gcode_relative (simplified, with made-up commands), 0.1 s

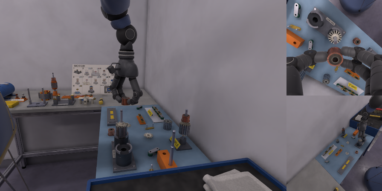R 601 -128 207, 0 0 -100, -32 95 0, 25, tips 0 -24 158, 15 23 160, -15 23 161. Base. Camera 373 -699 417, 46 84 -28, 88 -46 4

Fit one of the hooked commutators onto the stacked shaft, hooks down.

G91 G1 X-4.9 Y-1.4 Z-1.4 A0.0 B0.0 C0.0 S10.6
